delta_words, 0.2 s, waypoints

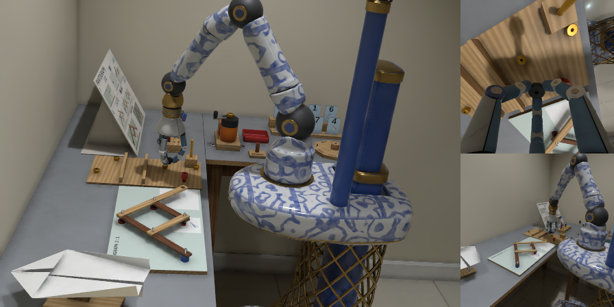R -117 792 1714, 0 100 0, 64 0 -77, 22, tips 0 -19 146, 16 8 146, -17 10 146. Base. Camera 862, 4 40 91, 99 -10 0

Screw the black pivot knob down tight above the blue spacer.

R right 1 up 6 near 4 ccw 2 close 15t500511495i486492492m512493494 B500500500
